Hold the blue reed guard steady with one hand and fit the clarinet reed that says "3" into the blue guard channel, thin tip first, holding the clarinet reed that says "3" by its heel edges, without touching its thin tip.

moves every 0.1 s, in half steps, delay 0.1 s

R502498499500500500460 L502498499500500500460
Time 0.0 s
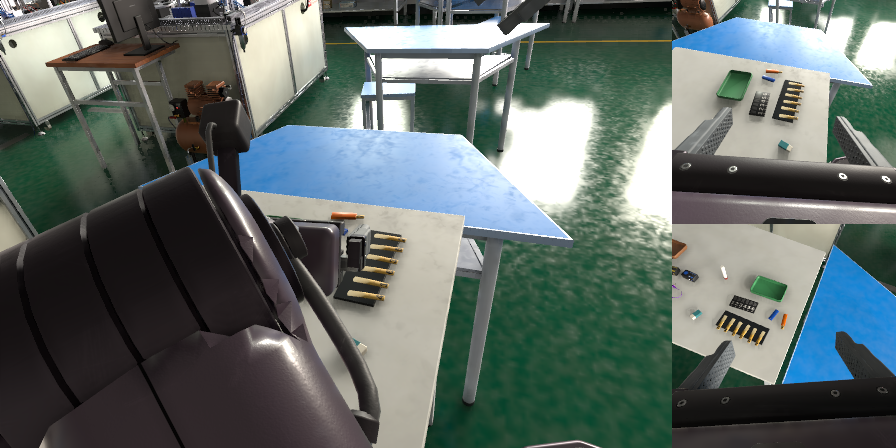C536 R553539436425565505491483598110e677517421 L484562334513550586598503483110e521552222

R497504500499502498460 L505504504500498500460
R492514499498504497460 L508510511499494498460
R477530499497506492500 L514520522496486498500
R460546499496510488460 L520532538495478496500
R450560499494514485460 L524542547495474496460
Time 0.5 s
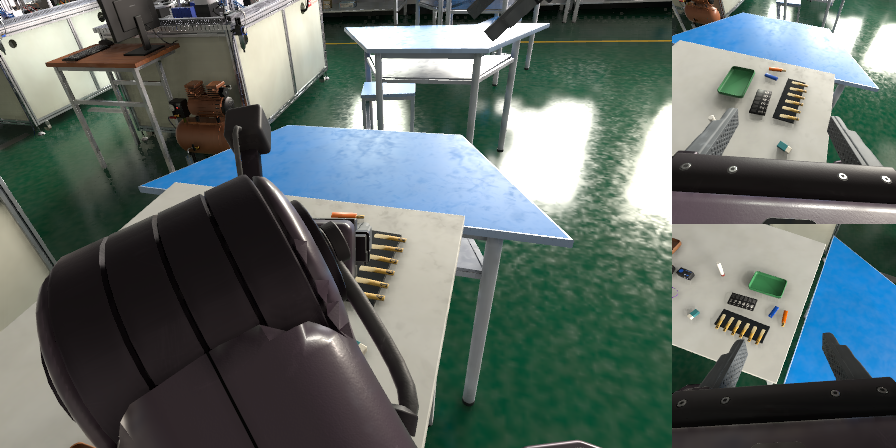C536 R548546436429570507495486599067e670516429 L486567340506552585600501493083e522555222

R446564500493514483473 L526546553493472497460
R448560500493514483500 L525544548493472497460
R460550502495512486500 L522536538495478496470
R469542498495510489500e403572540 L519530530495482496500
R472536495495510489500e420540526 L520526528496482498500
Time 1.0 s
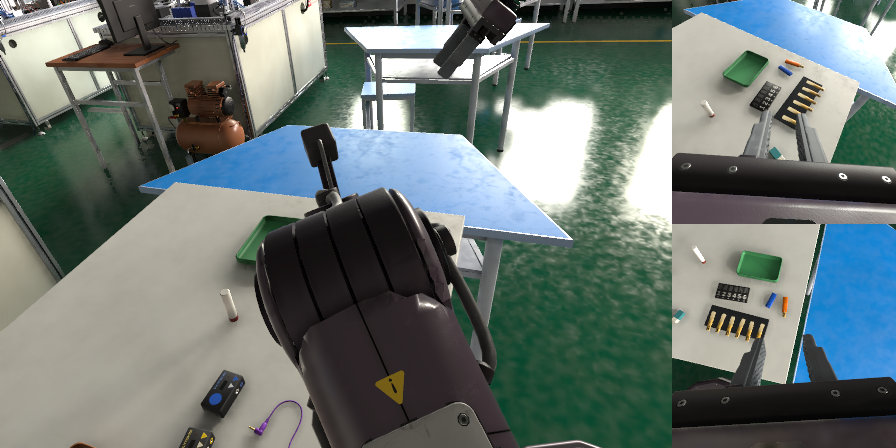C536 R534561437440580509505493600040e641532448 L492578352488557581599497516024e521563229

R466540495496510488500e428512520 L522530531496480498500
R458548496497512485500 L522538538495478496500
R451554501496514484500e421492513 L522540544495474496500
R446564500493514483500e417486508 L525546548492470496500
R442570498492516481500e408488502 L531552554492468496500
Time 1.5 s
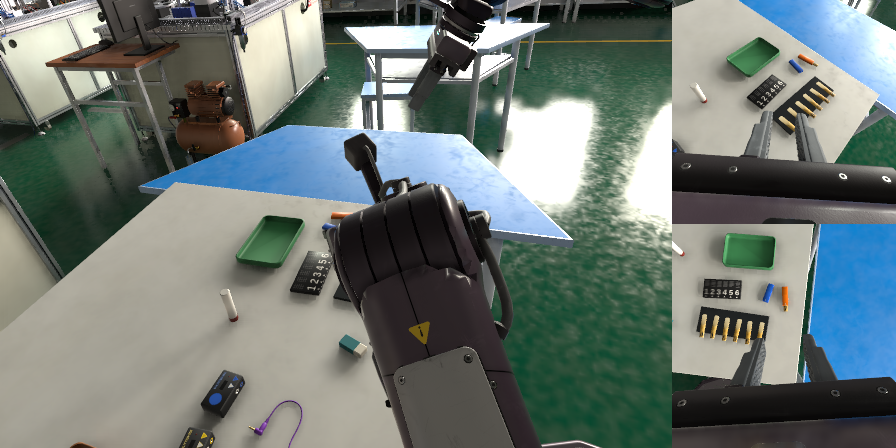C536 R521576436454588510516497599040e620532452 L498589364472562573592495539024e518575243

R440574496492518481500e402486497 L533554555492468496500
R439574494492518481500e401480485 L533554555492466496500
R439572494492518481500e400474478 L534554554492466496500
R438572496490518480500e396474469 L533554553492466496500e505530590
R438572496490516480500e391478458 L533554553492466496500e496510587
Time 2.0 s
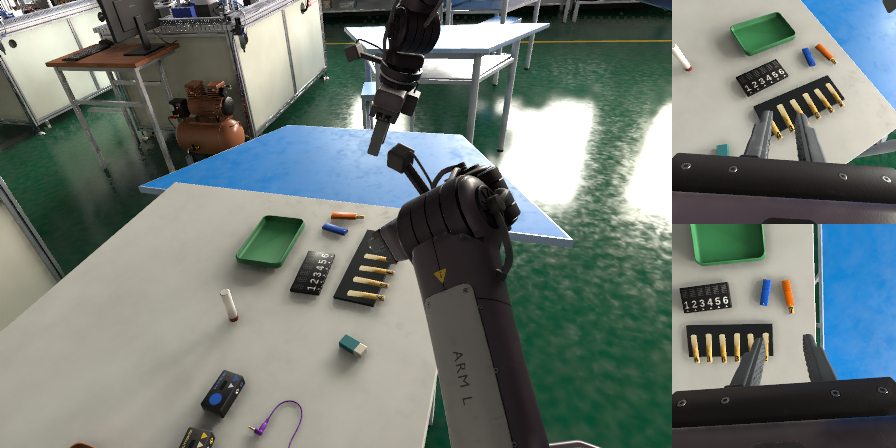C536 R504597436474596508533501595040e593526447 L507605380454569556575496566024e521587268

R437570494492516481500e389484445 L531554554492466496500e499502587
R439568494492518481500e388504433 L533554553492466496500e507500591
R442568495492516481500e386518417 L532550548494468495500e514498591
R451560493494514485500e399524410 L529542541495474496500e519498578
R460546492495512489500e415528409 L523532532495480496500e519498560
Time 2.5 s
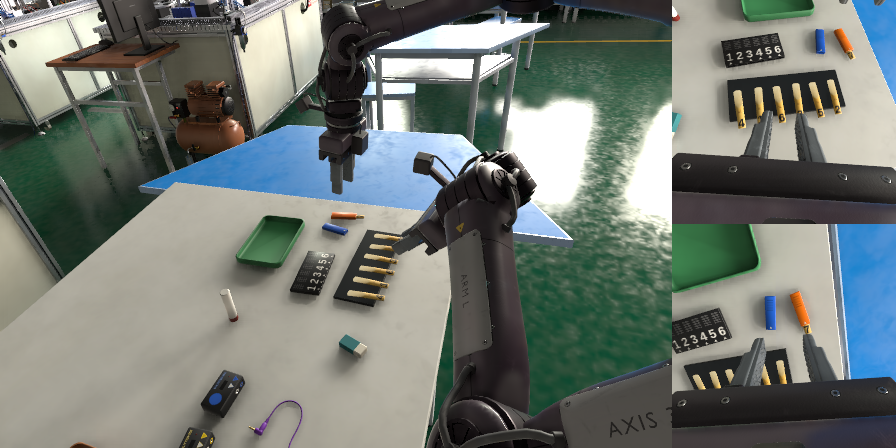C536 R487616436493600503547500588040e563526428 L516619395443575535551499586024e523588292

R470540492495510489500e422542398 L520526528496482498500e520498552
R480534497496508491500e434554395 L517522520498486497500e516496543
R482518496e453558403 L512514513499490498500e511496529
R485502493 L507506507
hold
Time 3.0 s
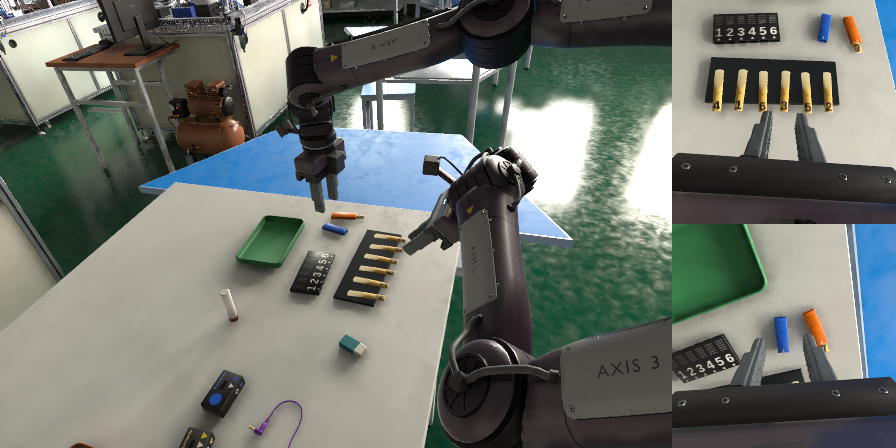C536 R480624435500600500552500586040e549537405 L519625401441576526541500591024e527587301

R506496498 L502498499500500500500
L502500499
L500500497
hold
hold
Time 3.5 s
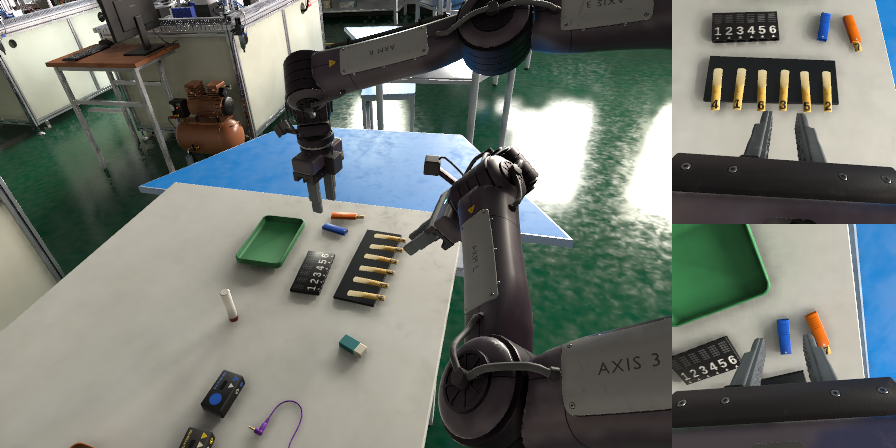C536 R480624436500600500552500585040e549538405 L519625401441576526541500591024e527587301

hold
L502498496
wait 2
R508510494500500500494 L494506499500500500496
R508524494 L486518505
R510538493 L479530508
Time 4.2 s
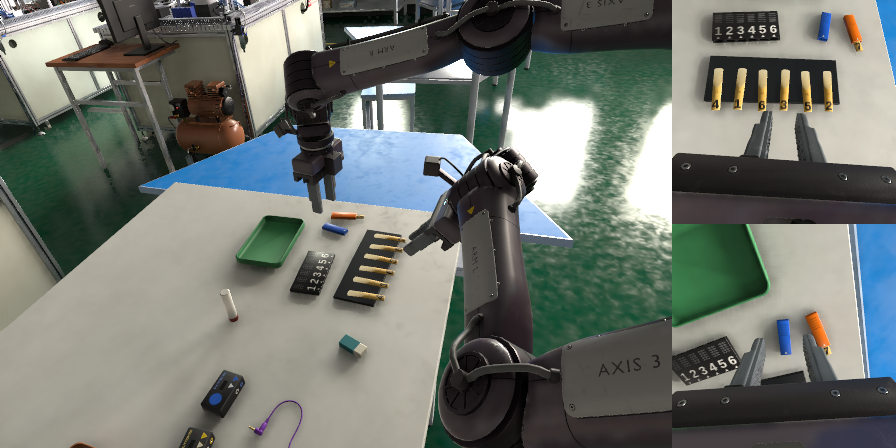C536 R480625436500600500552500586040e549539405 L518626401441576526541500591024e527586301

R508546494 L474536509502498499500
R506542495501502502495 L476532508
R505532494e502518499 L482524506
R507520493e503510500 L488516504
R506512495e502512496 L492510503
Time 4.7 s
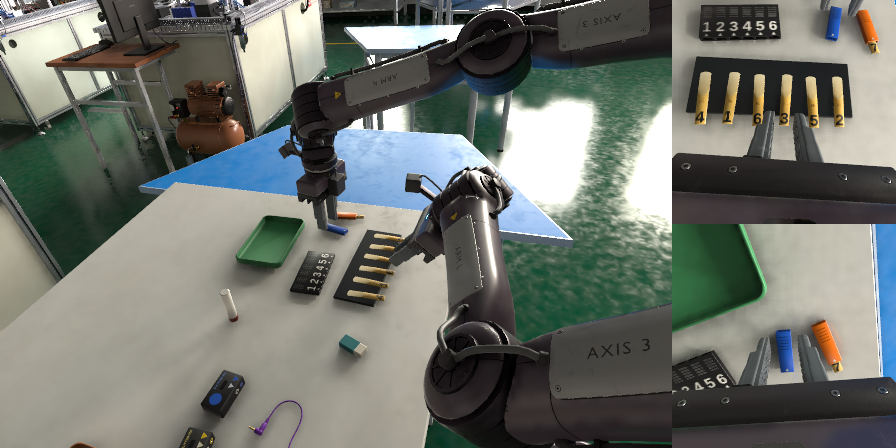C536 R480637435500600500553500585029e549545404 L512635403441577526540500592020e524583303

L496504501
R506500495
hold
R508496497500500500494 L500498497500500500494
hold
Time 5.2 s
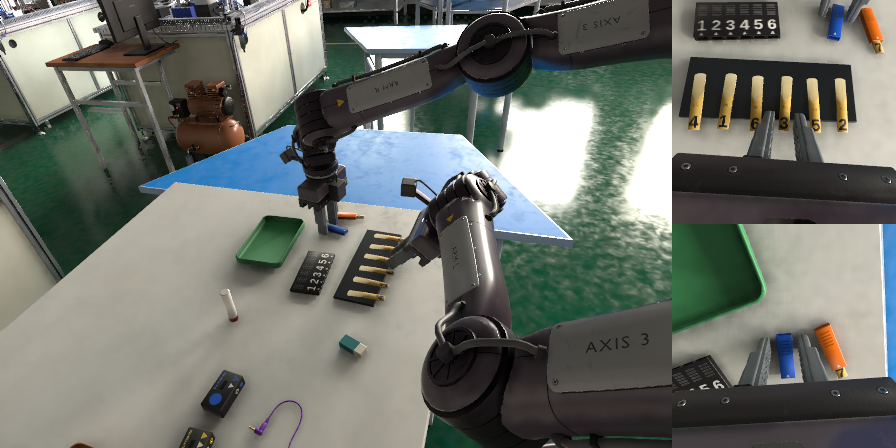C536 R480638435500600500553500585029e549545404 L511636404441577526540500592020e524583304

hold
hold
L502498499500500500495
R506498495500500500494
L500498497500500500497
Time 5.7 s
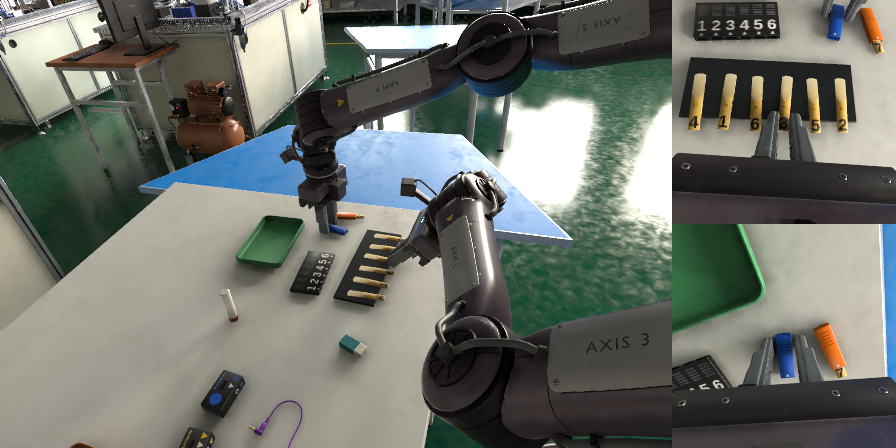C536 R480638435500600500553500585017e549546404 L511636404441577526540500592011e524583304

R506496495500500500494
L500498497500500500497
R505496496500500500494 L502498496500500500497
L503496498501500502497
R508490497 L500488497501500502497
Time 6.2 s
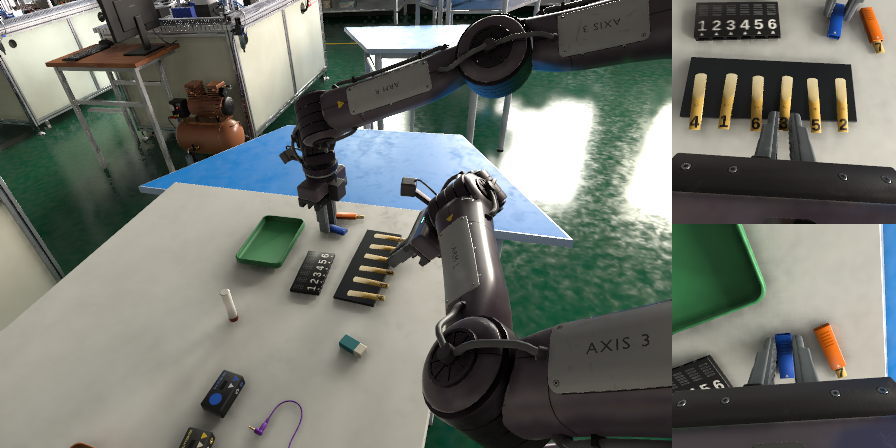C536 R480638435500600499552500585017e549546403 L511636404441577526540500592010e524583304

R508482497501504502500 L499476498500502500497
R506482498501512502500 L496468501500508500497
R509490499500522500500 L490468503500516500497
R509494499500530500500e499504498 L484478504500524500497
R507494500500534500500 L480492507500530500500
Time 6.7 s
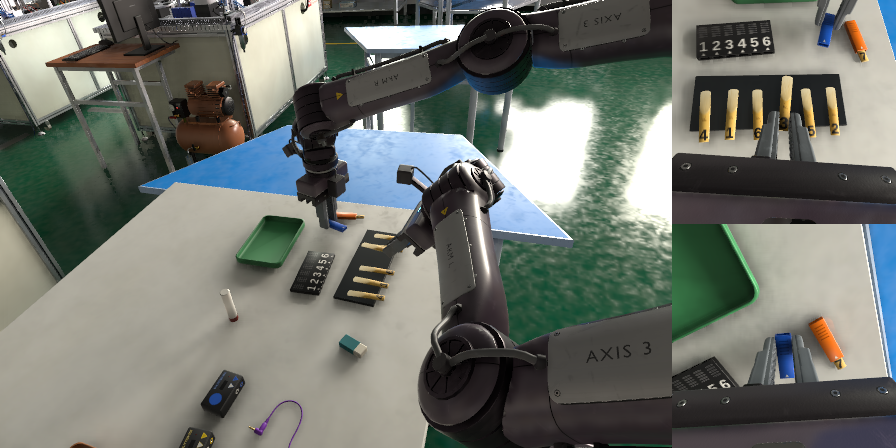C536 R481636435500600500565500576017e549544404 L509629405444577532550500586010e522582301

R507494503500534500500e502504499 L479502508500534500497
R507496500500530500500 L479504508500534500497
R507494500500522500500e500498503 L479502508502534499497
R508494497500514500500 L479502508502534499497
L478504511500528500497
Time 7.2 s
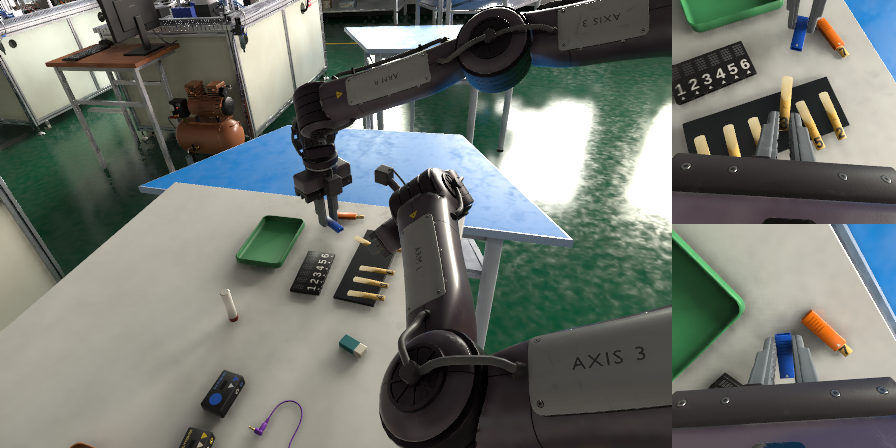C536 R480635436500600499582500558017e549544405 L503630408458577549576500566010e513576295

R508498497 L479506515500522500497
L483510517500514500497
L486510518500506500497
R508496497501502502500 L490510517500500500497
L492506513500500500497
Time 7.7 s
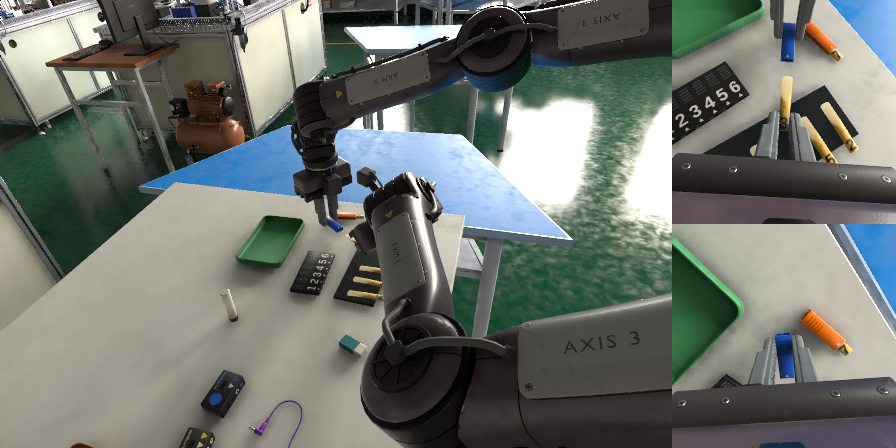C536 R481635437500600500582500557017e550544405 L497633413463577552582500557010e512573298

R509496496500500500500 L495502506502500499497
R508498494
L500498497501500502500
hold
hold
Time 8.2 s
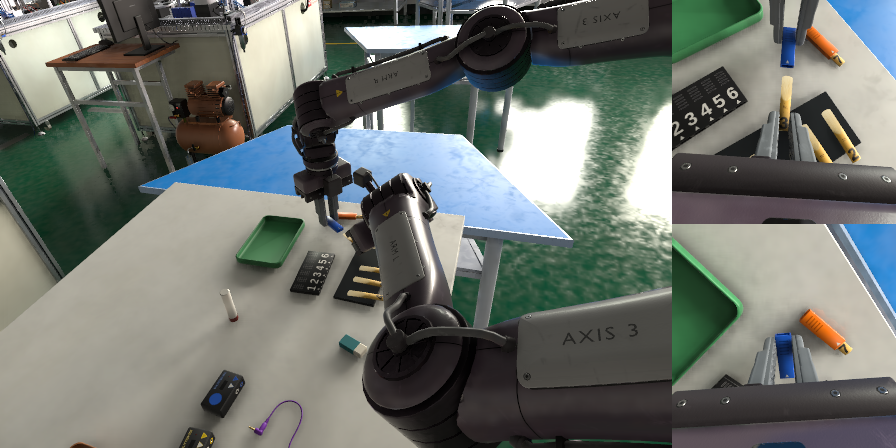C536 R481635437500600500582500557017e550544405 L497634414463576553582500557010e512573298

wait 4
L503498498
hold
hold
L498500501499498498500
L497500502
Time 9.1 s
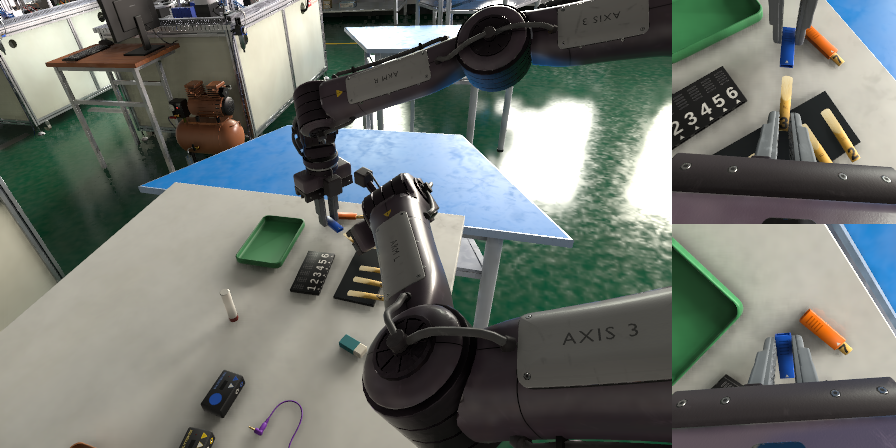C536 R481635436500600500582500557017e550544405 L497634414463577553582500557010e512573299

L496498505497498500500
L496496505
L496498505
L494498505
L495498506
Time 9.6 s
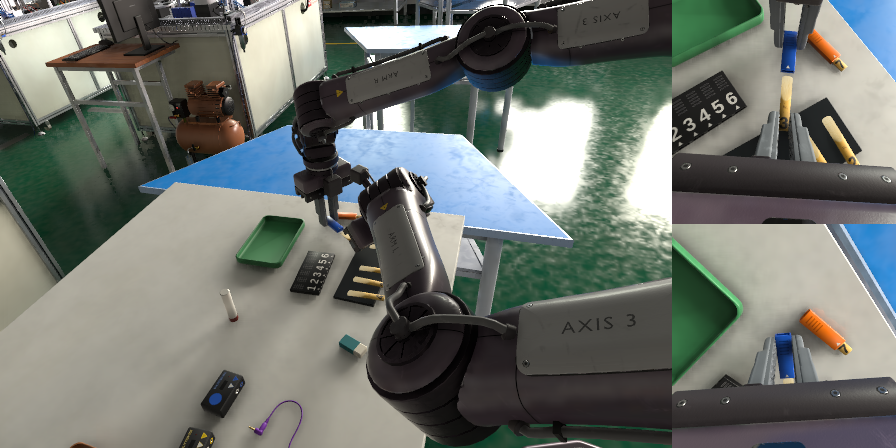C536 R481635437500600500582500557017e550544405 L495634416463578551582501558010e513572302

L496498505
L496498505
L498498504
L500498503
hold
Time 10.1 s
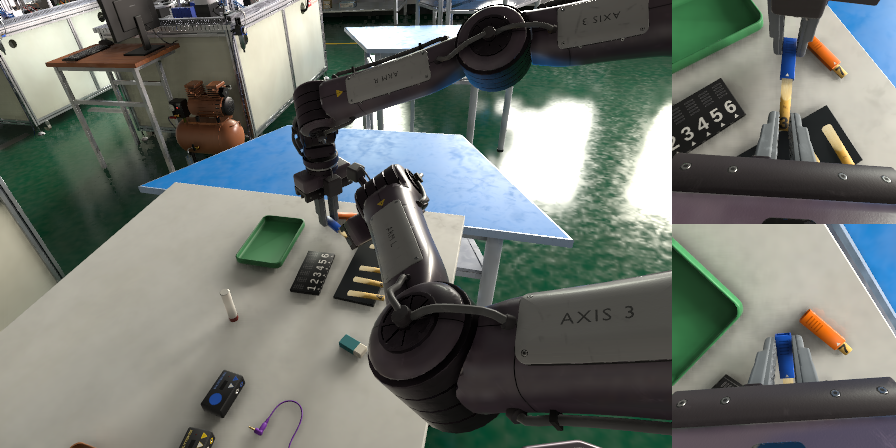C536 R481635437500600500582500557017e550544405 L494634418463578551582500558010e513571304

hold
L502498496502500499497
L502498496502500499497
L500498497
L500498500500500500497
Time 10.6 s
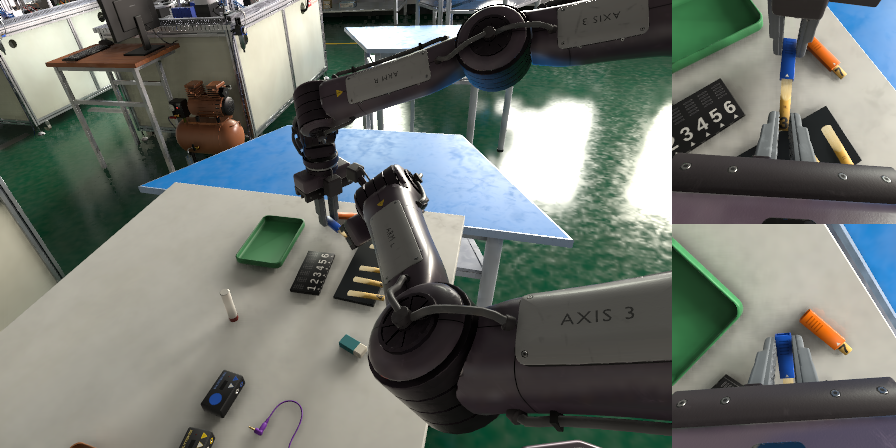C536 R481635437500600500582500557017e550544405 L494634418464577552581500558010e513572303

L496498505501500502497
L493498510500500503497
L489498513500500503497
L487498517
L487498517
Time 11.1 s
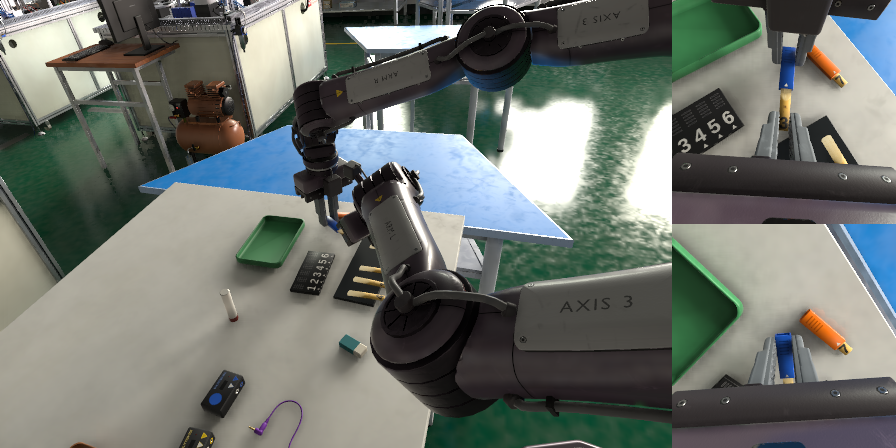C536 R481635437500600500582500557017e550544405 L491634421462577552581501558010e514570307

L487498517
L489498515
L491498514
L493498510
L495498506500502500500
